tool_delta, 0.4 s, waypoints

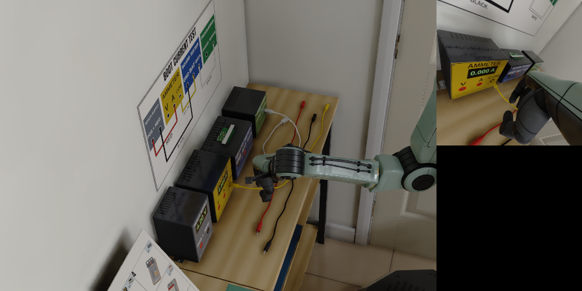R 14 1310 1152, -12 99 -2, -20 0 98, 10, tips 22 36 129, 23 77 131, 8 52 90, -13 48 80. Base. Camera 1389, -6 70 72, 100 8 0

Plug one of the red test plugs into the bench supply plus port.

R501481511507501449501t500500500i500500500m500500500r500500499 B500500500
